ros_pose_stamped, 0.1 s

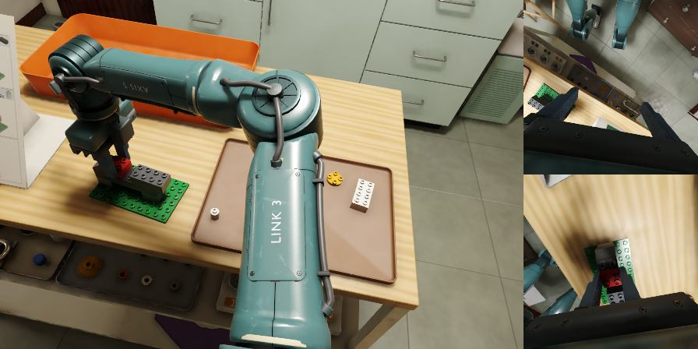R 528 -64 68, 1 0 -100, 86 -51 1, 30. L 332 119 217, 0 0 -100, 0 100 0, 110. Base. Camera 57 -202 589, 61 -17 -78, -19 -98 7
right_pose: {position: {x: 0.5276, y: -0.0642, z: 0.0679}, orientation: {x: 0.868, y: 0.496, z: 0.002, w: 0.002}}
right_gripper: {position: 0.0304}
left_pose: {position: {x: 0.3318, y: 0.1191, z: 0.2171}, orientation: {x: 0.000, y: -1.000, z: 0.000, w: 0.000}}
left_gripper: {position: 0.1100}
base: {forward: 0.0000, left: 0.0000, turn_left: 0.000}

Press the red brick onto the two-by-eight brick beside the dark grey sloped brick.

right_pose: {position: {x: 0.5276, y: -0.0642, z: 0.0625}, orientation: {x: 0.868, y: 0.497, z: 0.002, w: 0.002}}
right_gripper: {position: 0.0004}
base: {forward: -0.0001, left: 0.0000, turn_left: 0.000}
